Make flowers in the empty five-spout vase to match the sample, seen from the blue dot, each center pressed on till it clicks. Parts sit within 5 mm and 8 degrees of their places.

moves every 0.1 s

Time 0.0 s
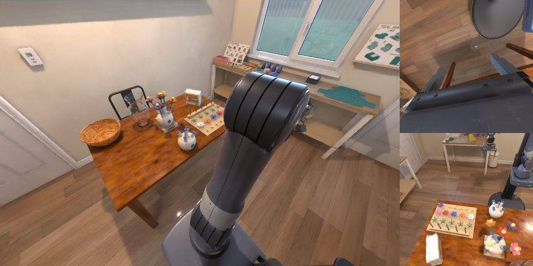C544 R572613351499600499424499435110e519529291 E460544

hold
B501498500
B503493500
R500500501 B507485500
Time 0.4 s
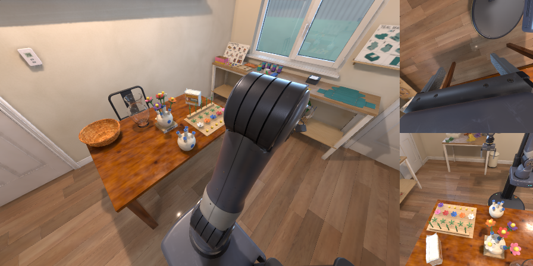C544 R572613351499600500424499435110e519529291 E460544

B510477500
B513470500
B516464500
B519458500
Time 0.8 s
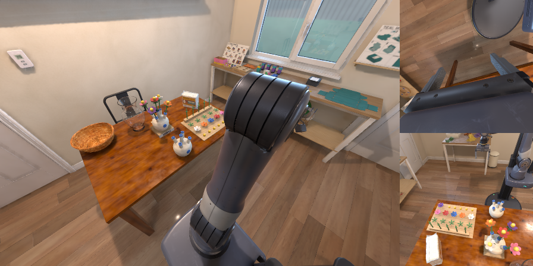C544 R572613351499600500424499435110e518529289 E460544

B522453500
B523448500
B525444500
B527440501
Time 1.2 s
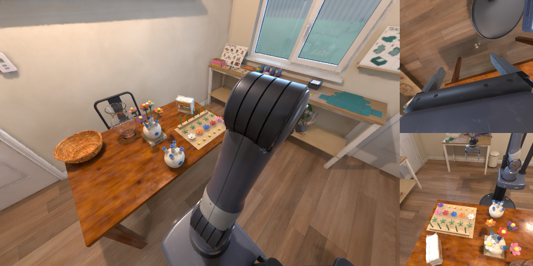C544 R572613351499600500424499435110e518529288 E460544

B528439501
B528437500
B528436500
B528437500
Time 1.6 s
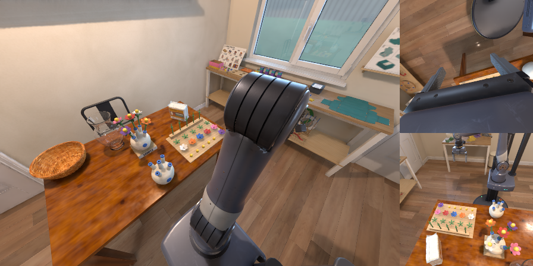C544 R572613351499600499424499435110e517529288 E460544

B528437500
B528438500
B526442500
B524446500
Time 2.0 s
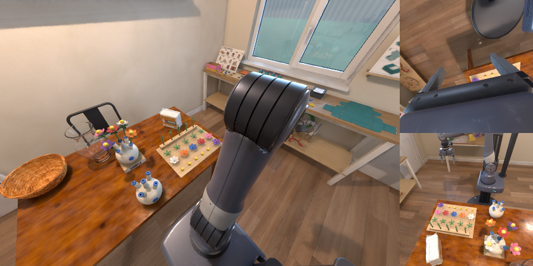C544 R572613351499600499424499435110e519529291 E460544

B522451500
B520456500
B517462500
B514469500
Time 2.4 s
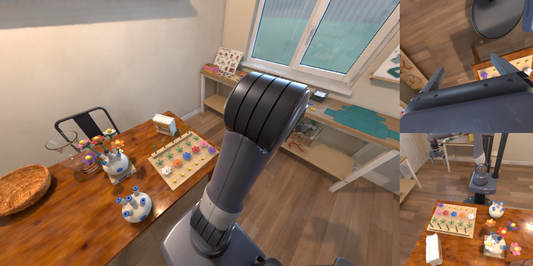C544 R572613351499600499424499435110e518529289 E460544

B512474500
B509481500
B505490501
hold
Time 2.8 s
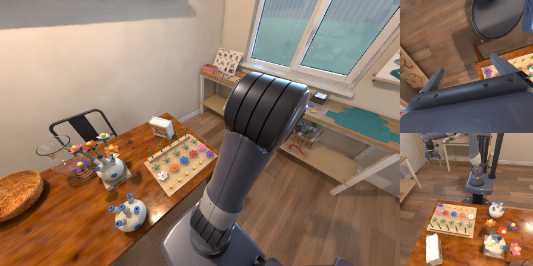C544 R572614351499600499424499435110e519529290 E460544

hold
hold
hold
hold
E512506
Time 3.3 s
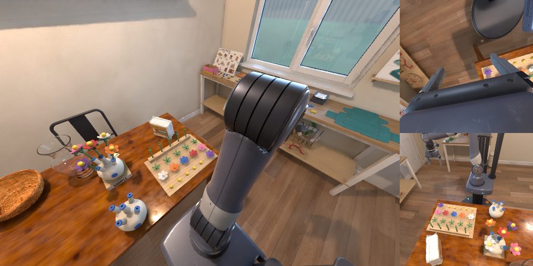C544 R572613351499600499424499435110e519529291 E460544

E538518
E571534
E596546
E603549
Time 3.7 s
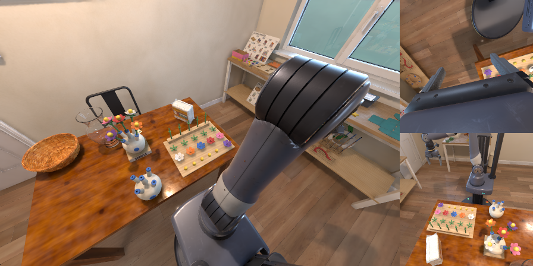C551 R600611331499600500410499456110e534527285 E474551

E589543
E559528
hold
hold
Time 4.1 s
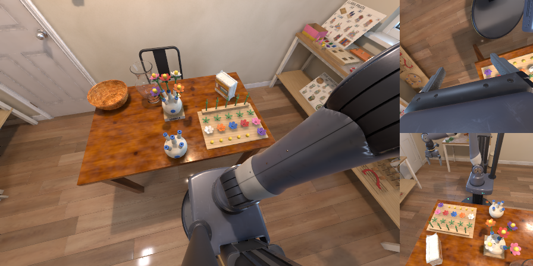C559 R626608296499600500401499485110e549524273 E492559

hold
hold
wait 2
R495501505500500500460
R488503510500500500460
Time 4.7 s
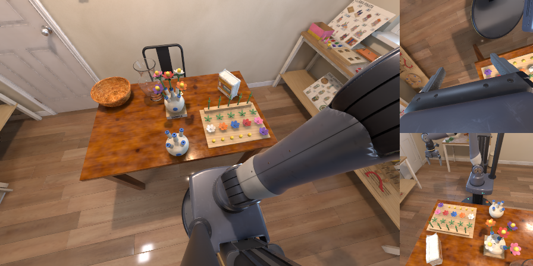C560 R626608295499600500401499486110e549523273 E492560

R478505519500500500460
R470508527500500500460
R463510533500499500460
R460511536500499500460
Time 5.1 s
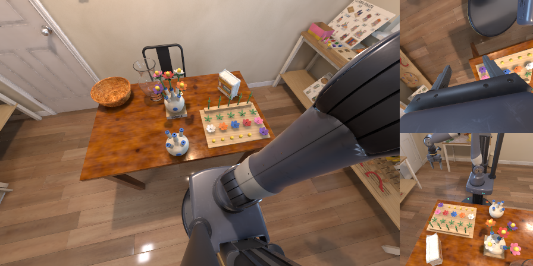C560 R616611305499600500401499486076e542522273 E492560

R460510536501500500460
R459511537501500500461
R459511537
R459511537
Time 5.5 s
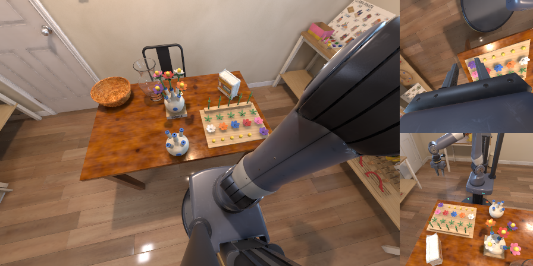C560 R596616322500600500401500486036e537522273 E492560

R460510537501499501500
R459511537
R459511537
R459511537
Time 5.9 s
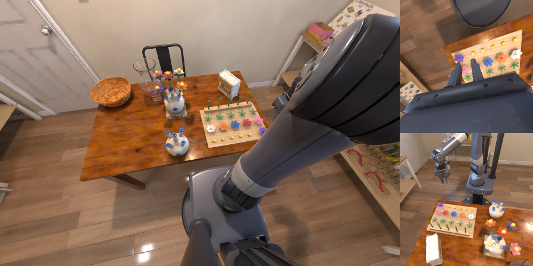C560 R578621338500600500401500485024e536522277 E492560

R459511537
R459511537
R460510537501499501500
R460511537
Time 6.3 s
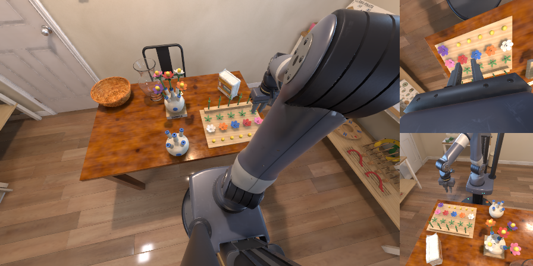C560 R560626354500600500401500484024e536523286 E492560

R460511537
R460511537
R459511537
R460511537
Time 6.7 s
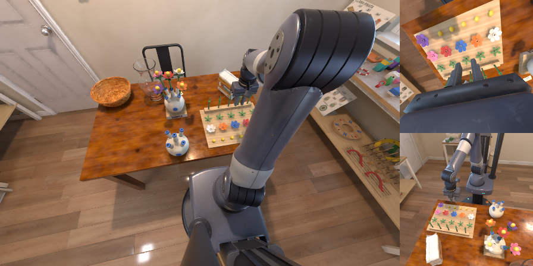C560 R542631369500600500401500484024e533527298 E492560

R460511537500499500500
R459511537
R460510536
R461510536501500501500
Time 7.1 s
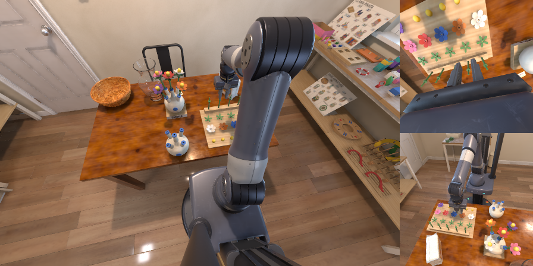C560 R525636385501600499401501483024e527534313 E492560

R463510534
R467509530
R476506522
R486504513
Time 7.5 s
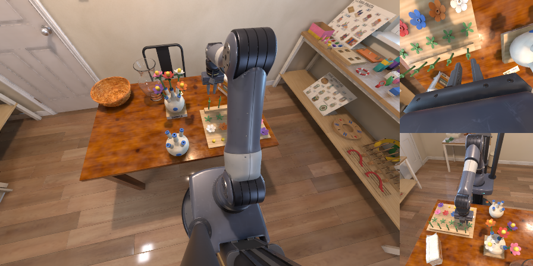C560 R510640398500600499401500483024e521542324 E492560

R494501505
hold
hold
R501499499500499500500
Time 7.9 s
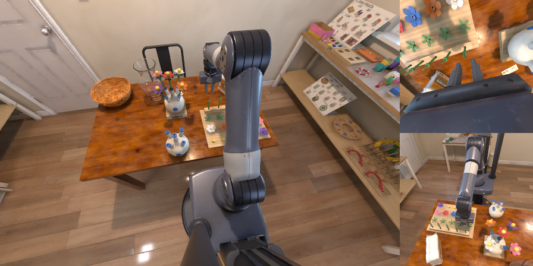C560 R509640400500600500401500483024e520543325 E492560

hold
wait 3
R501499499
R502498499
hold
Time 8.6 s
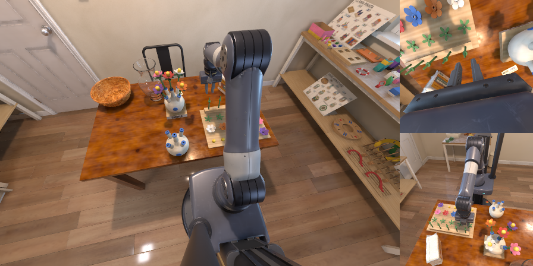C560 R509640399500600500402500482024e521543325 E492560

R501499499
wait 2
R501504498500500500488
R502510498
R503519498
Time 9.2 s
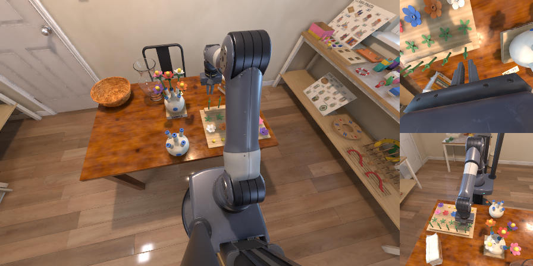C560 R509642399500600500402500482012e521543325 E492560

R503526498500500501500
R502528498
R501526499
R500520499
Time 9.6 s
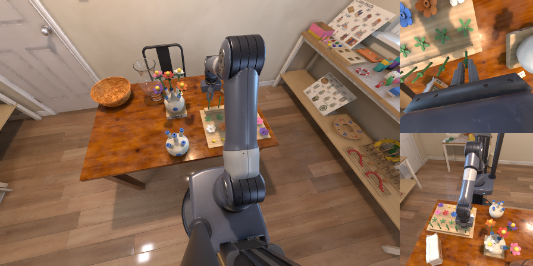C560 R510655399499600499402499482012e520547330 E492560

R500513499
R500506499
hold
hold
R501499499500500500488
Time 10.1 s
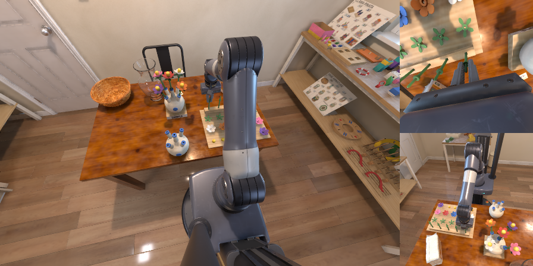C560 R510658399500600499402499482012e520549331 E492560

hold
hold
hold
R500497499
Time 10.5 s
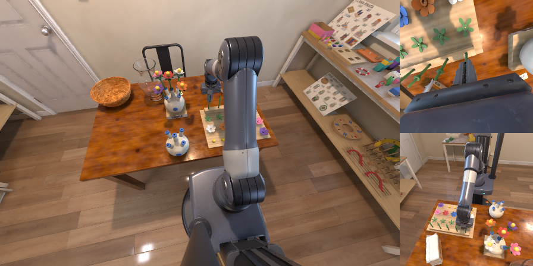C560 R510657399500600499402500482005e520549331 E492560

R500493499
R500484499
R500474500
R495468492501500500500
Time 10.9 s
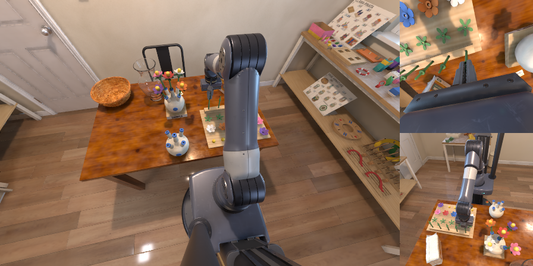C560 R510649399500600500402500482005e520546328 E492560

R487467479502500499500
R479471467503500498500
R474477461503500498500
R472480459503500497500
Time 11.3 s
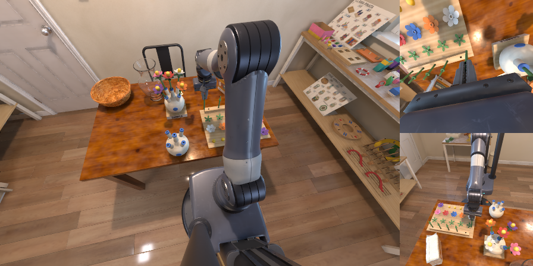C560 R500638384503600505402504482005e518535314 E492560

R472481458504500497500
R472481458504500498500
R473481458503500498500
R472481458503500498500
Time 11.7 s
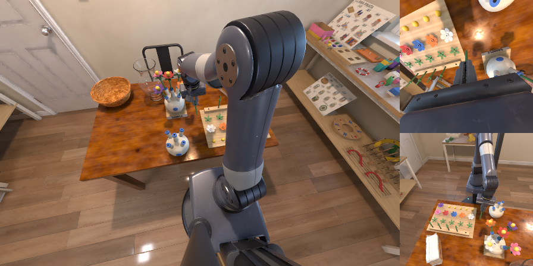C560 R489631368507599510402508483005e516527297 E492560

R472481458503500498500
R472480458503500497500
R472481458503500497500
R472481458504500498500
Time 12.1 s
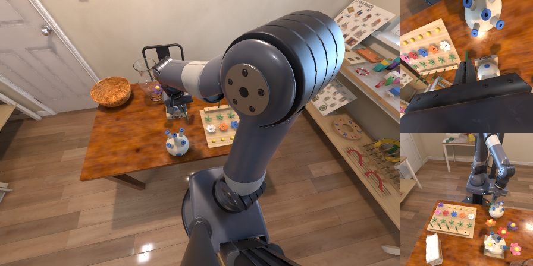C560 R475621348512598517402515483005e517523283 E492560

R473481459503500498500
R472481458503500498500
R471481458503500498500
R472486458503500497500
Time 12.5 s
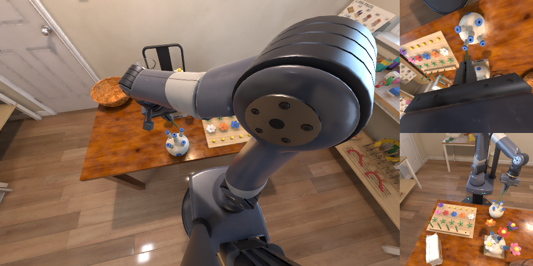C560 R463613329515596523403519484005e519522274 E492560

R472495458503500497500
R472505460503500498500
R475513464503500498500
R480514471
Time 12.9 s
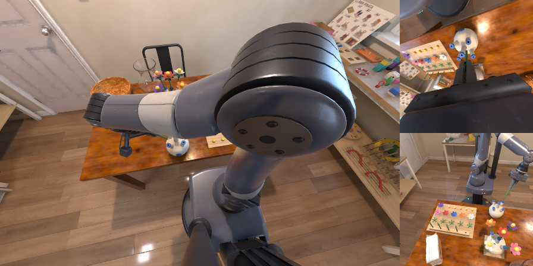C560 R452616313519594528404524486005e513523272 E492560

R487511481501500499500
R493506490
R498502496
hold
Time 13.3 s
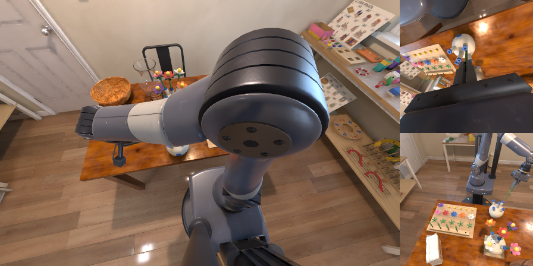C560 R449618309520594529404525486005e509523272 E492560

hold
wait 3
R501500501
hold
hold
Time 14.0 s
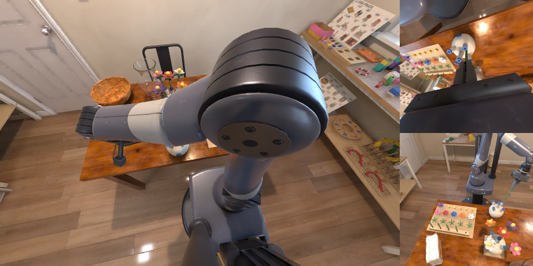C560 R449618309520594529404525486005e509524272 E492560

R502499501
hold
R502500500
R503504500
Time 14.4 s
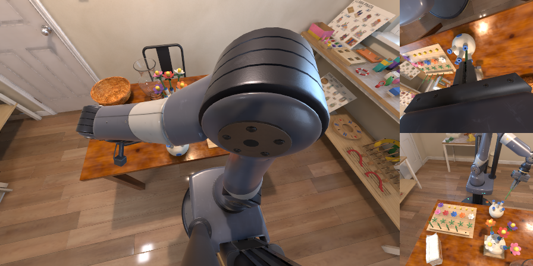C560 R449619309520594529404525486005e509523272 E492560

R505507501
R507511503
R507514504501500500500
R505513504
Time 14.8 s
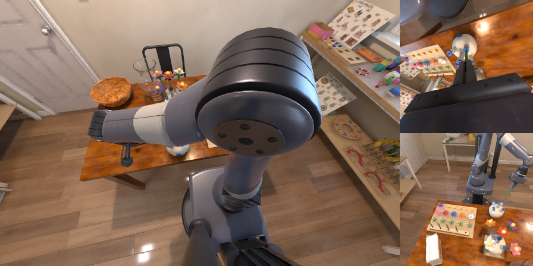C560 R451624310520593530404525486005e509524273 E492560

R504510503
R503510503
R504512504
R504515505
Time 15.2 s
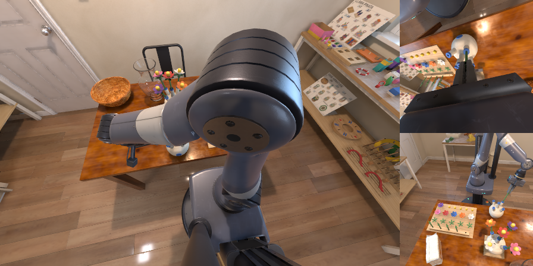C560 R452628312520593530404525486005e507524274 E492560

R505516506
R504514505
R503509503
R502504501
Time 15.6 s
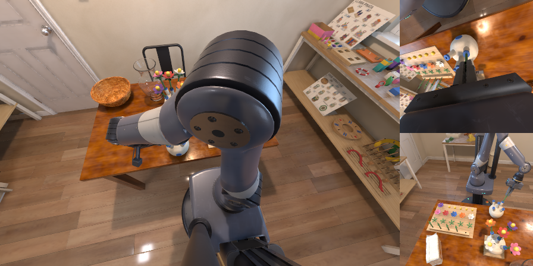C560 R453634313520593530404525486005e504525275 E492560

hold
hold
R502502501500500500511
hold
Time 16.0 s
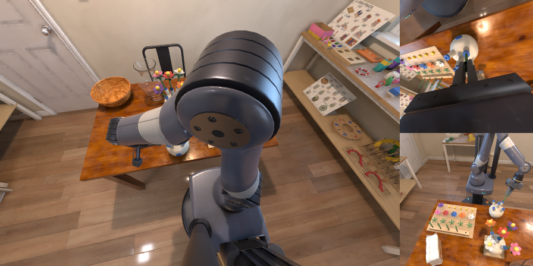C560 R453634313520593530404525486013e504525275 E492560

hold
hold
R501499500
R500495499
R498487496
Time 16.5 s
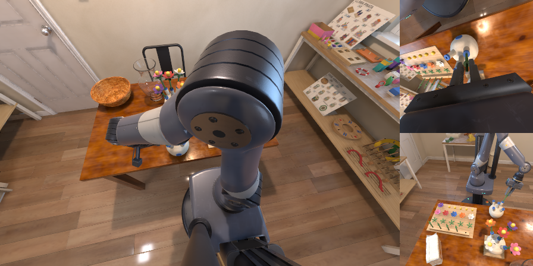C560 R453634313520593530404525486016e504525275 E492560

R497477493
R502473499499500501508
R513474513498500501500
R524485527497500502500
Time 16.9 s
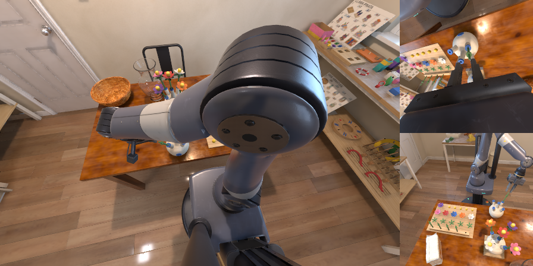C560 R455623314519594528404524486024e511523273 E492560

R530499535497500502500
R533508539496500502500
R533511539496500502500
R533511539497500502500
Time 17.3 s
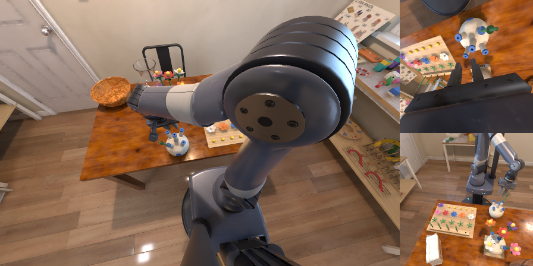C560 R468625330516596522403519484024e517522276 E492560

R534512539497500502500
R534512540497500502500
R533511539497500502500
R534511540497500502500
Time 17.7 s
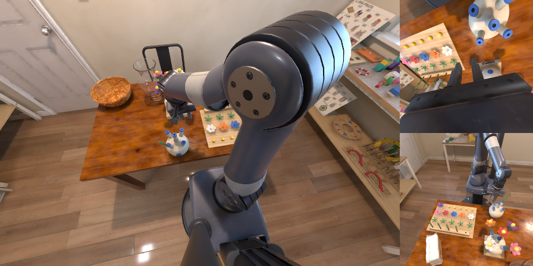C560 R482630347512598517403515483024e517523283 E492560

R533512539497500502500
R533511539497500502500
R533511539497500502500
R533511539497500502500
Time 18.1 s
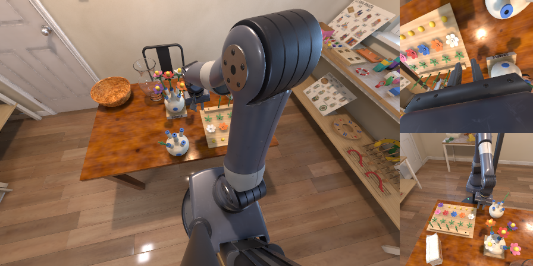C560 R496635364508599511402510483024e518526295 E492560

R533512539497500502500
R533511538497500502500
R533511538497500502500
R533511538497500502500
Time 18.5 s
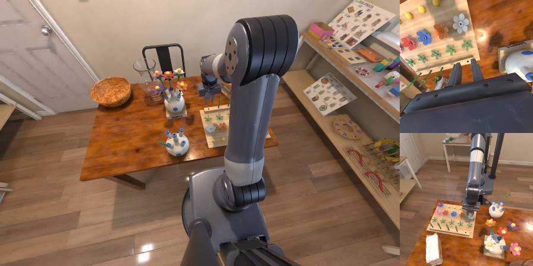C560 R508639379505600506402506482024e521533310 E492560

R533511538497500502500
R531510536498500502500
R529510533498500502500
R523507525498500502500
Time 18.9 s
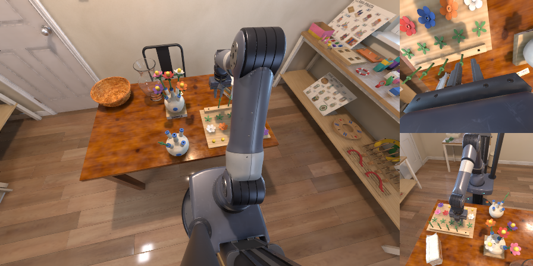C560 R523645397501600501402501482024e526542324 E492560

R515504517
R508502509500500500500
R503500503500500500500
hold
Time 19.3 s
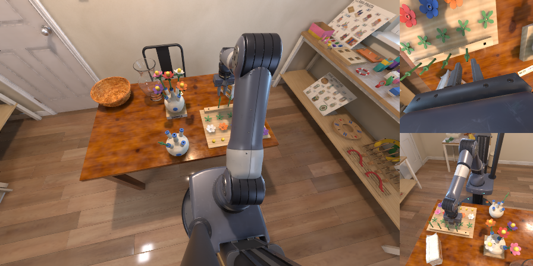C560 R528647402500600500402500482024e529546329 E492560

R500499499
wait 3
R499499498
hold
hold
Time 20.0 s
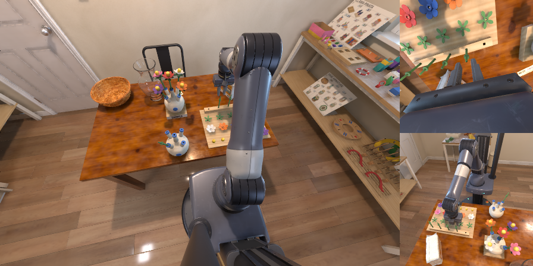C560 R527646402500600500402500482024e529546329 E492560

hold
R500504499500500500488
R500510499
R500518499
